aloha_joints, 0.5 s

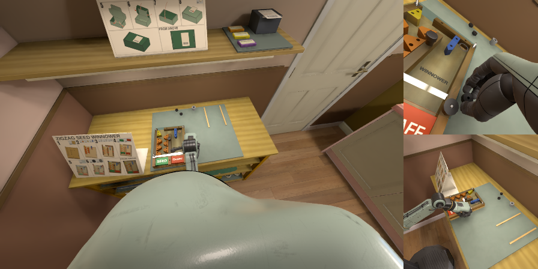R joints 13 -4 112 -2 -71 3, 540 -97 55, 1 0 -100, 96 -29 1, 16, tips 20 36 149, 31 72 150, 8 70 150, -13 50 69. Torso joints 749. Base. Head -20 57. Camera 96 -24 876, 52 -19 -84, -34 -94 0
[0.232, -0.073, 1.956, -0.039, -1.233, 0.059, 0.14, 0.020, 0.036, 0.149, 0.031, 0.072, 0.150, 0.008, 0.070, 0.150, -0.013, 0.050, 0.069, 0.749, 0.000, 0.000, 0.000, -0.350, 0.990]

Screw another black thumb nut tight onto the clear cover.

[0.065, -0.040, 2.108, -0.079, -1.423, 0.113, 0.01, 0.020, 0.048, 0.146, 0.030, 0.067, 0.148, 0.008, 0.063, 0.147, -0.013, 0.052, 0.068, 0.749, 0.000, 0.000, 0.000, -0.350, 0.990]
